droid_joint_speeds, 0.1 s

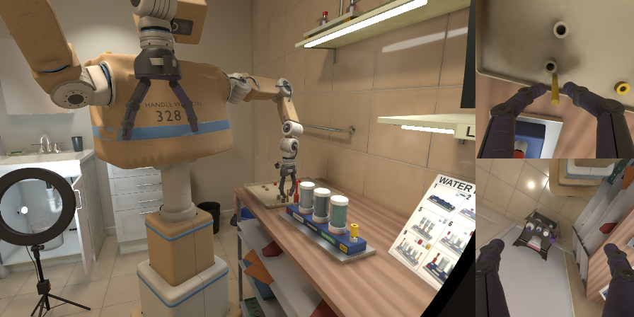R joints 134 27 -95 120 -83 41 93, 293 -186 1235, 0 0 -100, 0 100 0, 126, tips 0 -74 146, 0 74 147. L joints 37 95 -98 113 -30 -16 0, 113 522 853, 0 0 -100, 15 99 0, 21, tips 0 19 146, 0 -18 147. Torso joints 621. Base. Camera 765 -442 1286, -70 68 -22, 70 71 -2

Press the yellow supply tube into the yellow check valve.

[0.00, 0.00, 0.00, 0.00, 0.00, 0.00, 0.00, 0.00, 0.000, 0.000, 0.000, 0.000, 0.000, 0.000, -0.03, -0.04, -0.03, -0.03, 0.06, -0.01, -0.01, 0.84, 0.000, 0.000, 0.000, 0.000, 0.000, 0.000, 0.000, 0.000, 0.000, 0.00]
